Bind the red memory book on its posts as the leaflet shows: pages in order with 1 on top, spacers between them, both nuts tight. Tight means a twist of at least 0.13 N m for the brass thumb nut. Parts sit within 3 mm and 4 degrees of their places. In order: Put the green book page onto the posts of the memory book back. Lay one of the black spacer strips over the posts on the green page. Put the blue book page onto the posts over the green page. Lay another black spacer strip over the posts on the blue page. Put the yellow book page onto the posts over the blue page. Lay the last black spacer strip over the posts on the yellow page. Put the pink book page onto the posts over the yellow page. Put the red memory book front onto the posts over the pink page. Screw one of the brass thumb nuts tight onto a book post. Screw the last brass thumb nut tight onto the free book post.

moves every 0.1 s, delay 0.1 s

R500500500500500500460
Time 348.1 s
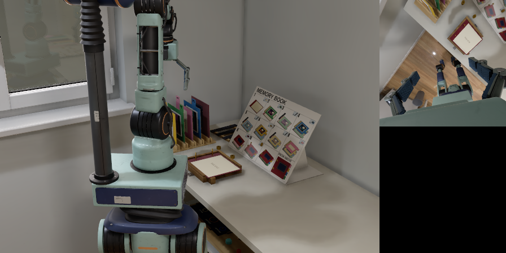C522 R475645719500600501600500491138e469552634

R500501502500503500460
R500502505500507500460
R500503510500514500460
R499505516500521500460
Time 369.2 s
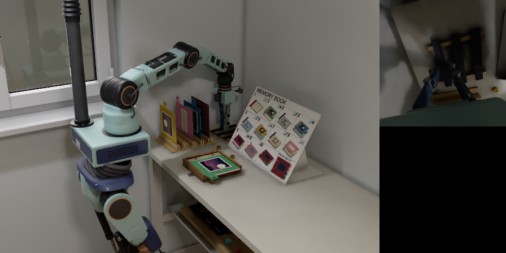C522 R539727829501600500553500415022e493623761

hold
hold
hold
R500490499
R501479497500499500500
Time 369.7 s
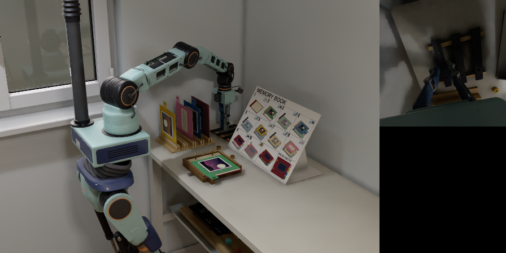C522 R539727829501600500553500415021e493623761

R505469484500497499500e505468484
R508464469500494498500
R510462456501492498500
R507467449500491498500
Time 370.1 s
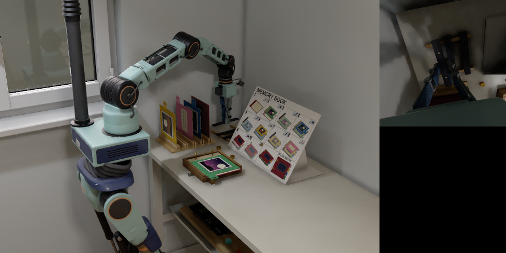C522 R541714822503600501557499418021e495609754

R499471446500492498500
R488475446500494499500
R478480446
R472486446
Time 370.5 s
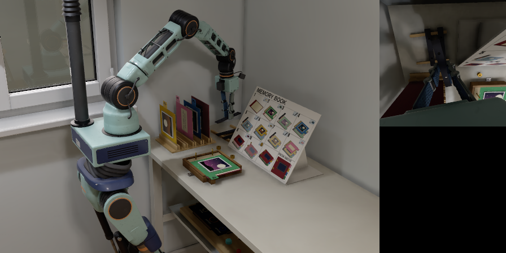C522 R542702802506600503566498425021e492585736

R471493446499502502500
R474499445498504503500
R478506442498507503500
R482510442498508503500
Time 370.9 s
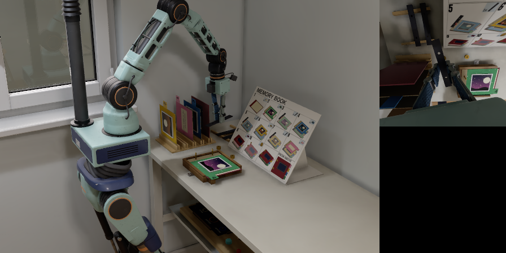C522 R529697775506600503565498424021e482570722

R485514441498509503500
R488517443498510503500
R491519450499510502500
R493519461499508502500
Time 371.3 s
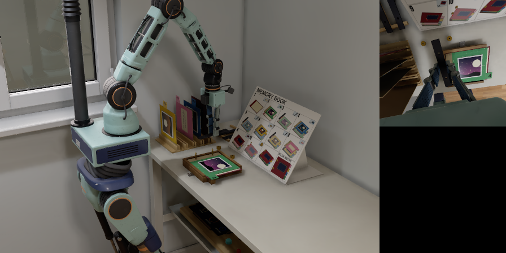C522 R523702752503600501556499417021e479565713

R495518476499504501500
R498516490499502500500
R500510497
hold
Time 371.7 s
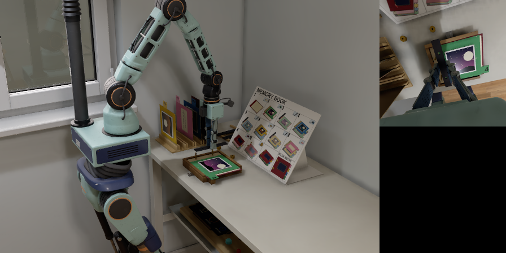C522 R520710737501600500547499412021e482566710

R500500500
hold
R498500501
R491500503
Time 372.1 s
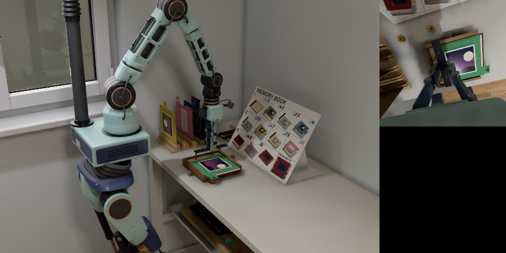C522 R520712737501600499547499412021e483567711

R484500506501500500500
R484503506502500500500
R487507504
R494510502
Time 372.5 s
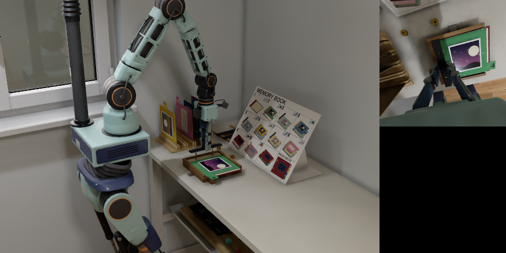C522 R514713739501600501547500412021e481566712

R498510501
hold
R500502500
hold
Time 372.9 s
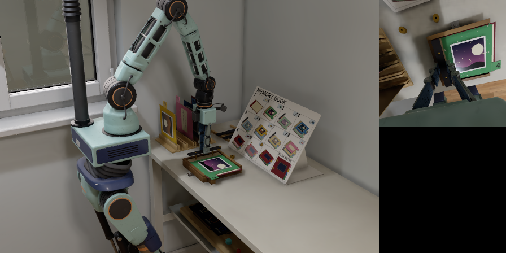C522 R513716739501600501547500412021e483567714

hold
R501504500
R501508500
R500510500
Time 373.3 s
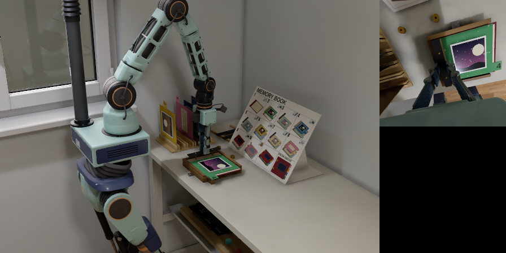C522 R513717739501600501547500412021e483568714

R500509500500500500511
R500505500
hold
hold
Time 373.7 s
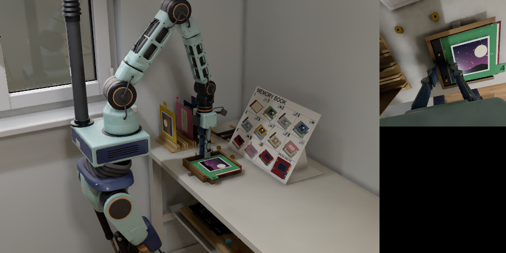C522 R513720739501600501547501412032e486570716

hold
hold
R500491500
R500480501500500500494
R497465505500497500500
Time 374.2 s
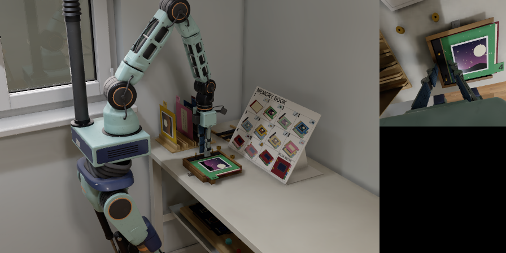C522 R513718740501600501547501412032e485569715

R493456511500492500500
R485459522500484500500
R479467533500476500500
R477472539499473499500
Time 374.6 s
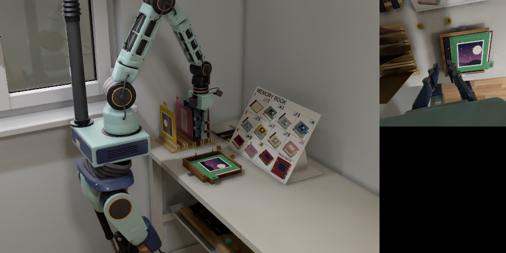C522 R510702745501600501558500418026e472560710

R476474539500472499500
R475474538500472500500
R476474538500473500500
R476474538500473500500e492498501
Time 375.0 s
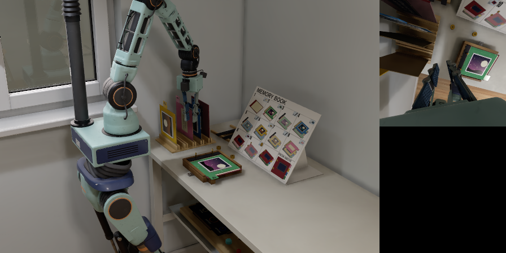C522 R498688764503600501589498454026e462557711

R476474538500473500500
R477475537500473500500
R477475538500473500500
R477474538500473500500
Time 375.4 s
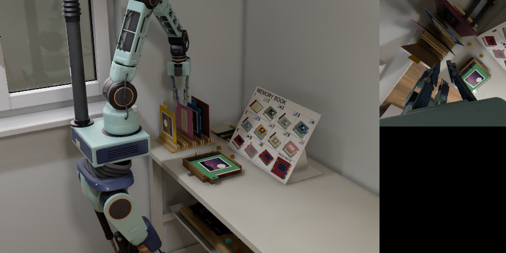C522 R487677781503600501600497494026e459556712

R476475538500473500500
R477476537500474500500
R479477534500476499500
R484483525501482500500
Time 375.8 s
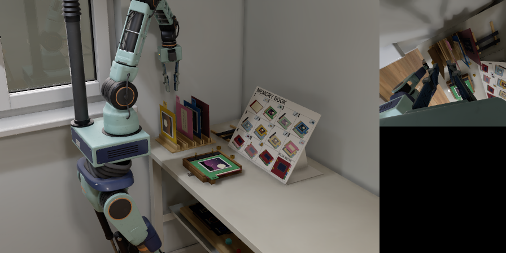C522 R476665797503600502594496534026e460557717

R489488517501488500500
R495495508500494500500
R499499503
hold
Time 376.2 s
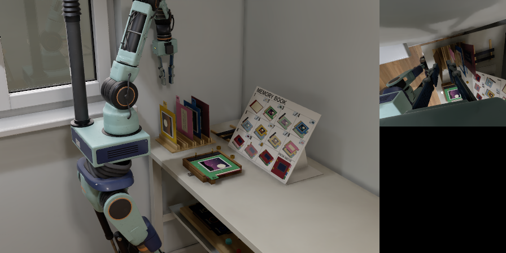C522 R472661803504600502587496549026e461559720

hold
R508502497502500501500
R518504494504500502500
R532507488507500505500
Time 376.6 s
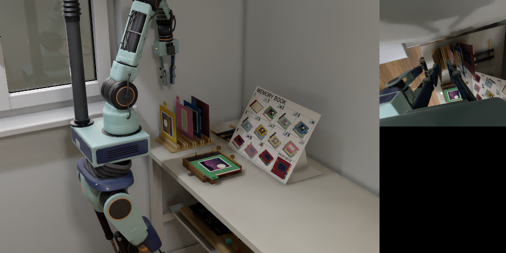C522 R475662803503600504587496549026e461558720

R543510485510500506500
R549512483511500506500
R547514485510499506500
R536517491508499505500
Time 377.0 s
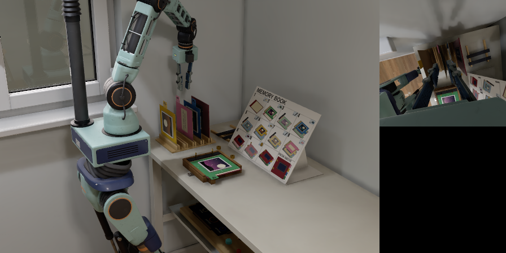C522 R494666796494598519588496548026e466558711

R523520496505500503500
R510523501502500501500
R502524504501500500500
R500522505
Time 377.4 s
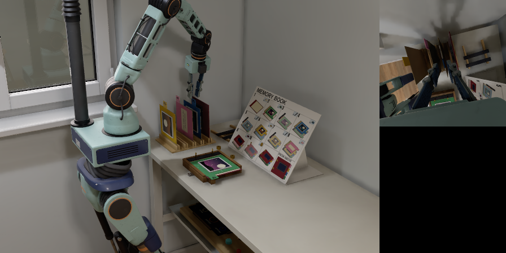C522 R503676795489596525587497549026e477563709

R499517505e510508505
R498509503
hold
hold
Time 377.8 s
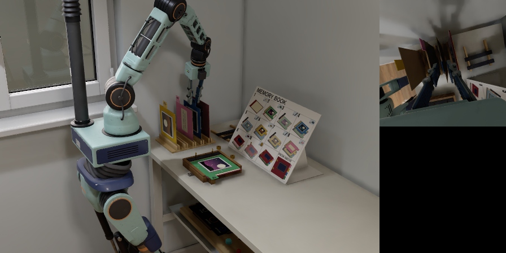C522 R502682797490596525587497549026e481566711

R500500500500500500474
hold
hold
hold
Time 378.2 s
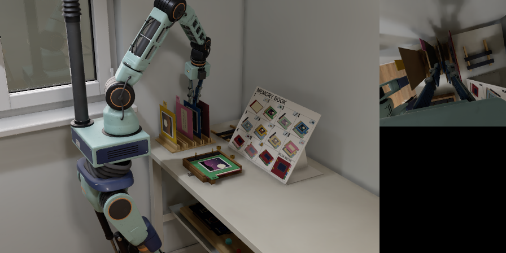C522 R502682797490596525587497549011e481566711

hold
hold
hold
hold
R499490499
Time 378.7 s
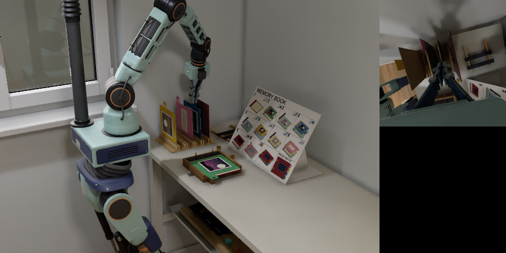C522 R502682797490596525587497549001e481566711

R500478498
R504463491501502502500
R510457482501504505500
R520473467503507509500
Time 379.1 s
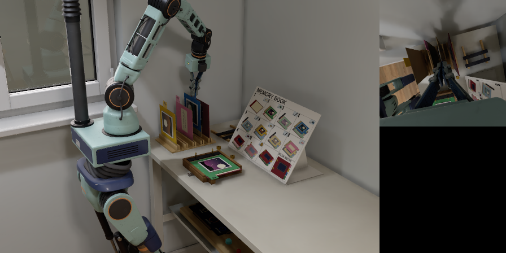C522 R503670794489596526588498547001e476563707

R529496455504510513500
R533508449505512515500
R532512447505513517500
R528514446505514518500
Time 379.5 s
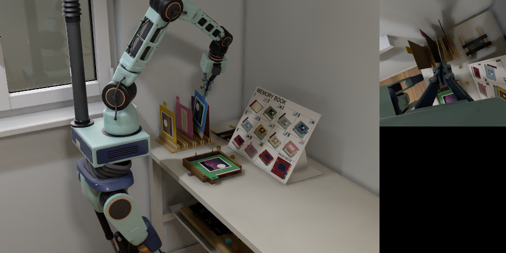C522 R516668774475590535594513533001e478563694

R527516445505515519500
R523517446505516520500
R519517448505517520500
R514517450506518521500
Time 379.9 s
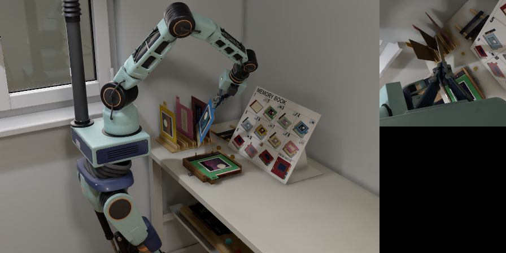C522 R527675750460577550591539512001e490573678

R510518453506518522500
R506518456506518522500
R503518459506518521500
R500518461506518521500
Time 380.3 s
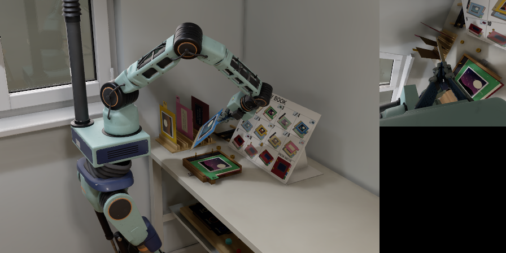C522 R531683729455556569574567494001e497587661

R499518462506517522500e502535464
R499517463506517522500
R498518462506518522500
R499518463506518521500
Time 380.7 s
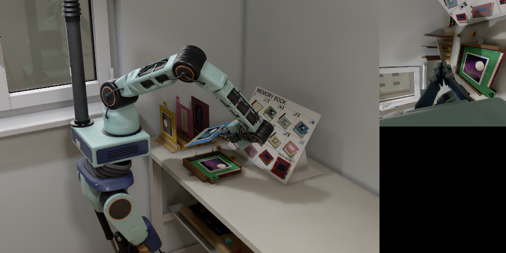C522 R530691712461534586544588485001e498602645

R499518464506517521500
R499522469506515518500
R499526477504511514500
R500527487502506508500
